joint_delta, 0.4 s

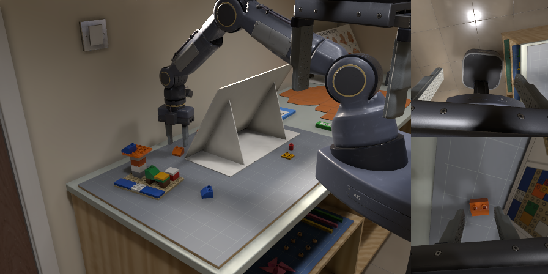R joints 63 48 -14 64 5 50 73, 241 -720 55, 0 0 -100, -56 83 0, 45. L joints -31 28 -1 67 -17 95 30, 468 72 454, 0 0 -100, 0 -100 0, 110. Torso joints 573. Base. Camera 812 327 577, -50 -77 -39, -83 56 -3

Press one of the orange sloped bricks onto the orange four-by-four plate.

R507532503488504481494500 B500500500
